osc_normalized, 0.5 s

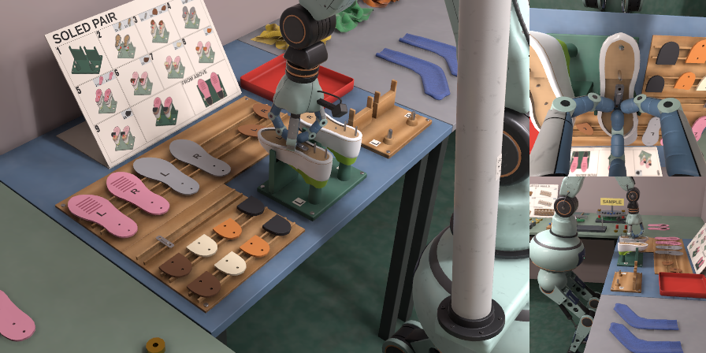R 356 20 118, 6 3 -100, 46 89 6, 8, tips 0 -14 133, 10 8 133, -9 5 132. Base. Camera -301 861 849, 52 -60 -61, -75 -66 1

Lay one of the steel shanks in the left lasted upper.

[0.000, 0.000, 0.000, 0.000, 0.000, 0.000, 0.86, 0.000, -0.032, 0.017, 0.032, 0.034, 0.023, -0.017, 0.008, 0.003, 0.000, 0.000, 0.000]
